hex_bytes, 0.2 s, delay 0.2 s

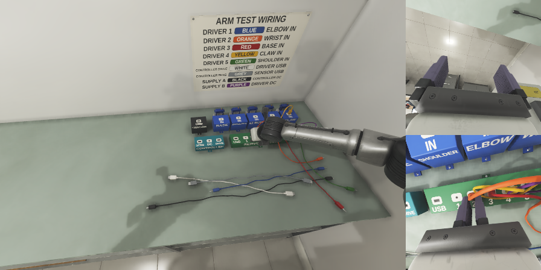R 246 587 449, -5 88 48, 99 0 10, 11. L -386 252 10, 0 100 0, 98 0 17, 94. Base. Head -10 52. Camera 1470, 0 79 62, 100 0 0

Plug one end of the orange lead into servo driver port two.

7FC8008088097F6805FFF800800800800800800000800800800800800
